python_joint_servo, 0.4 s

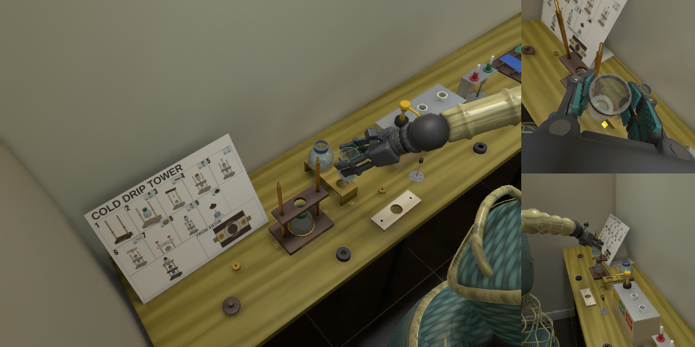R joints 146 46 49 135 80 25 49, 604 -23 1029, 49 60 -63, 77 -64 0, 53. Torso joints 482. Camera -29 366 1885, 62 -14 -77, -35 -93 -10
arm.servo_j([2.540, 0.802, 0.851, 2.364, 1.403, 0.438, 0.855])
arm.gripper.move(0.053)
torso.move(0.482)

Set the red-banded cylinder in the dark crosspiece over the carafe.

arm.servo_j([2.620, 0.656, 0.973, 2.392, 1.285, 0.701, 1.390])
arm.gripper.move(0.045)
